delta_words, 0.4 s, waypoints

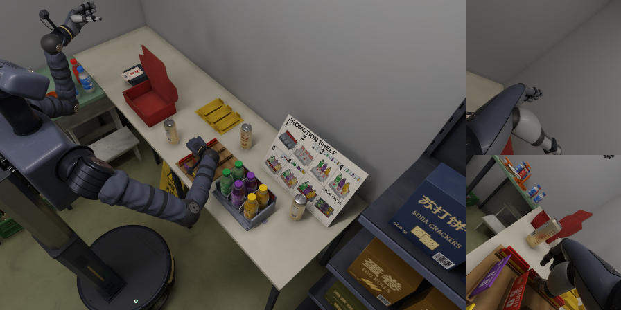R -195 1212 943, -8 89 44, -67 -38 65, 12, tips 15 28 124, 15 66 126, 7 43 75, -10 40 66, -22 39 60. L -555 666 1228, 88 -5 47, 47 1 -88, 96, tips 15 12 123, 21 -106 124, 4 -106 125, -13 -107 122, -28 -104 102. Base. Camera 1272, -1 80 60, 100 1 0

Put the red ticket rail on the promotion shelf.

R left 2 down 32 away 15 close 1t500500500i500500500m500500499r500500500l501500499 L right 0 B500500500
